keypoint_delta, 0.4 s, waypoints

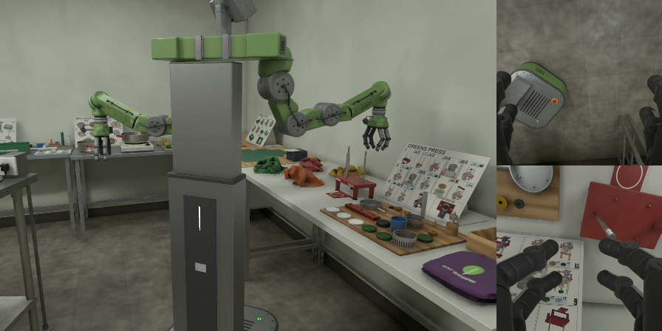R 595 273 1668, 0 100 1, -49 -1 87, 38, tips 18 -27 146, 18 27 146, -18 26 146, -18 -26 146. L -677 328 1677, 0 100 0, -24 0 97, 126, tips 18 74 147, 18 -74 147, -18 -74 147, -18 74 147. Base. Camera 530, 0 22 98, 100 -1 0

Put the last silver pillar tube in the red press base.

R551540366485500495518501498t500500500i500500500m500500500r500500500 L500500500 B500500500
